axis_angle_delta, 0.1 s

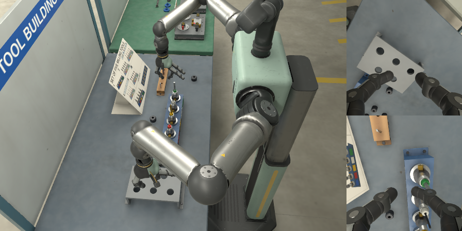R 470 -370 221, -4 1 -100, -100 2 4, 20, tips 0 -19 145, 23 102 129, 0 18 146, -23 102 129. L 452 350 315, 1 0 -100, 85 52 1, 32, tips 0 26 145, 23 -103 129, 0 -24 146, -23 -102 129. Base. Camera 259 891 1346, 9 -65 -75, -99 -9 -5

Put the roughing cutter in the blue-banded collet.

right position: 1.1 -5.2 -1.5; rotation: -0.35 -0.93 -0.08 0.6; gripper: 2.1; thumb: 0.0 0.0 0.0; index: 0.0 0.0 0.0; middle: 0.0 0.0 0.0; ring: 0.0 0.0 0.0
left position: 0.0 0.0 0.0; gripper: 3.2; thumb: 0.0 0.0 0.0; index: 0.0 0.0 0.0; middle: 0.0 0.0 0.0
base: 0.0 0.0 0.0
